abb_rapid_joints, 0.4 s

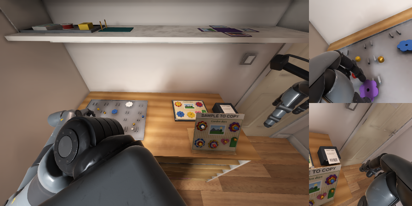R joints 95 50 -57 102 -108 96 -111, 506 13 389, 0 0 -100, 100 0 0, 96, tips 17 -13 122, 29 106 123, 6 107 125, -18 107 121. L joints -55 8 60 109 62 -48 1, 1 684 28, 22 -1 -98, -41 -91 -8, 17, tips 17 -23 123, 26 -70 125, 6 -44 75, -13 -40 67. Torso joints 686. Base. Head 54 44. Camera 99 66 624, 42 58 -70, 81 -59 0
T_ROB_R: MoveAbsJ [95.3,49.8,-56.9,101.7,-107.7,96.0,-110.8], vmax, fine, tool0;
T_ROB_R: g_MoveTo 96.0;
T_ROB_R: Set_thumb [16.8,-12.7,121.9];
T_ROB_R: Set_index [29.1,106.0,123.5];
T_ROB_R: Set_middle [5.6,107.0,124.6];
T_ROB_R: Set_ring [-18.0,106.8,121.1];
T_ROB_L: MoveAbsJ [-54.5,8.4,59.6,109.1,61.9,-47.8,1.2], vmax, fine, tool0;
T_ROB_L: g_MoveTo 17.3;
T_ROB_L: Set_thumb [16.7,-23.0,123.2];
T_ROB_L: Set_index [25.6,-69.9,125.2];
T_ROB_L: Set_middle [5.6,-43.8,74.7];
T_ROB_L: Set_ring [-13.1,-40.5,66.6];
Set_torso [685.9];
Set_base [0.0,0.0,0.0];
Set_head [53.9,44.4];

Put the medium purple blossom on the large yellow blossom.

T_ROB_R: MoveAbsJ [95.4,49.7,-56.9,101.7,-107.7,96.0,-110.8], vmax, fine, tool0;
T_ROB_L: MoveAbsJ [-53.9,8.5,59.0,108.6,60.4,-47.6,1.9], vmax, fine, tool0;
T_ROB_L: g_MoveTo 16.7;
T_ROB_L: Set_thumb [16.6,-23.0,123.5];
T_ROB_L: Set_index [25.4,-67.9,125.1];
T_ROB_L: Set_middle [5.6,-43.6,74.3];
T_ROB_L: Set_ring [-13.4,-40.4,66.7];
Set_base [0.0,0.1,0.0];
